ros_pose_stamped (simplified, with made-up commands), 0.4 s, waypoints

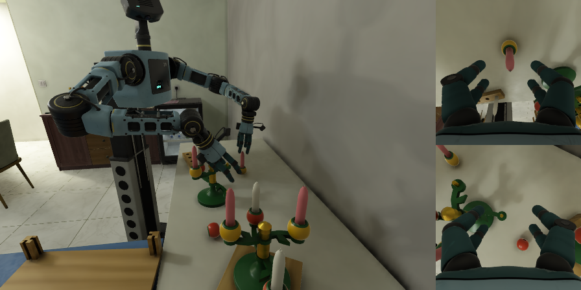R 472 -303 193, 40 37 -84, 70 -71 2, 76, tips 19 -46 131, 19 46 131, -19 46 131, -19 -46 131. L 495 42 143, -14 -4 -99, 19 -98 1, 72, tips 19 43 131, 19 -44 131, -19 -44 131, -19 44 131. Base. Camera 584 -953 532, -20 92 -35, 98 20 -2
right_pose: {position: {x: 0.4722, y: -0.3032, z: 0.1928}, orientation: {x: -0.886, y: -0.366, z: -0.266, w: 0.099}}
right_gripper: {position: 0.0757}
right_thumb: {thumb_x: 0.0190, thumb_y: -0.0458, thumb_z: 0.1310}
right_index: {index_x: 0.0186, index_y: 0.0461, index_z: 0.1313}
right_middle: {middle_x: -0.0186, middle_y: 0.0458, middle_z: 0.1312}
right_ring: {ring_x: -0.0186, ring_y: -0.0455, ring_z: 0.1312}
left_pose: {position: {x: 0.4955, y: 0.0421, z: 0.1433}, orientation: {x: 0.993, y: 0.095, z: -0.073, w: 0.011}}
left_gripper: {position: 0.0717}
left_thumb: {thumb_x: 0.0188, thumb_y: 0.0435, thumb_z: 0.1310}
left_index: {index_x: 0.0186, index_y: -0.0444, index_z: 0.1311}
left_middle: {middle_x: -0.0186, middle_y: -0.0436, middle_z: 0.1314}
left_ring: {ring_x: -0.0186, ring_y: 0.0436, ring_z: 0.1313}
base: {forward: 0.0000, left: 0.0000, turn_left: 0.000}

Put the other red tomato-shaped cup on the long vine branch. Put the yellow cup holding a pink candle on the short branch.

right_pose: {position: {x: 0.4479, y: -0.3917, z: 0.1423}, orientation: {x: -0.894, y: -0.239, z: -0.369, w: 0.092}}
right_gripper: {position: 0.0755}
right_index: {index_x: 0.0186, index_y: 0.0456, index_z: 0.1314}
right_middle: {middle_x: -0.0186, middle_y: 0.0459, middle_z: 0.1315}
right_ring: {ring_x: -0.0186, ring_y: -0.0459, ring_z: 0.1312}
left_pose: {position: {x: 0.4944, y: 0.0416, z: 0.1198}, orientation: {x: 0.865, y: 0.459, z: -0.178, w: 0.095}}
left_thumb: {thumb_x: 0.0187, thumb_y: 0.0432, thumb_z: 0.1303}
left_index: {index_x: 0.0186, index_y: -0.0444, index_z: 0.1313}
left_middle: {middle_x: -0.0186, middle_y: -0.0440, middle_z: 0.1314}
left_ring: {ring_x: -0.0186, ring_y: 0.0439, ring_z: 0.1313}
